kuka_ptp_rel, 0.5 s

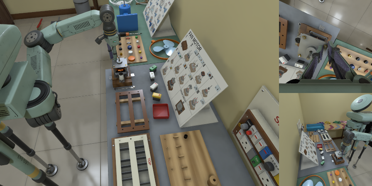R joints -104 103 73 100 74 104 158, 519 381 131, 0 0 -100, -38 93 0, 14. Torso joints 552. Base. Camera 571 -477 770, 6 66 -75, 99 -14 -4

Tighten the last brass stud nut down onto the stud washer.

PTP_REL {A1 -2.09, A2 5.23, A3 4.13, A4 -0.01, A5 -4.21, A6 -5.12, A7 -50.03}
